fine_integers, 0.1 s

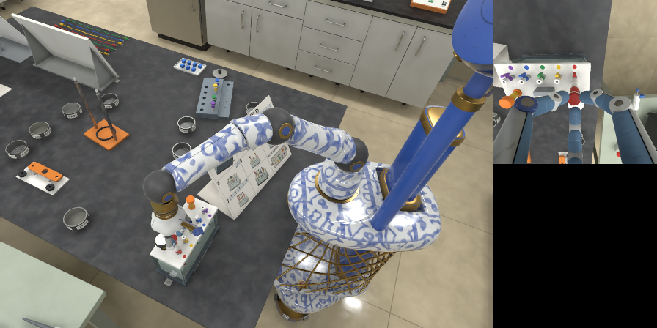R 583 292 1064, 3 -1 -100, 80 60 1, 19, tips 0 -18 146, 15 8 145, -15 9 146. Base. Camera 384 705 1924, 1 -63 -78, -100 -5 4
58313,29205,106440,13838,27859,-7,1857,0,-1808,14567,1454,818,14545,-1471,869,14582,0,0,0

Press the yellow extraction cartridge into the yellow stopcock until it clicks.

58325,29221,107409,13831,27861,6,2769,0,-2120,14676,1888,1049,14694,-1848,1080,14731,-3,-2,0
